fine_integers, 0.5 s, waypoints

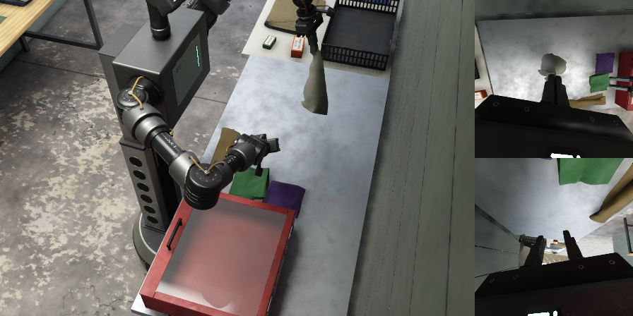R 444 -38 187, -3 71 -71, -92 -30 -27, 37. L 509 272 420, 30 -7 -95, -23 -97 0, 2. Base. Camera 798 -1168 1545, -25 59 -77, 93 36 -3
44382,-3810,18726,-20450,13252,5780,3694,50896,27230,41953,30509,-3507,4816,222,0,0,0

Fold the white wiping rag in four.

44435,-3827,18733,-20452,13255,5783,3694,50962,27158,42050,30513,-3491,4819,33,51,0,-1
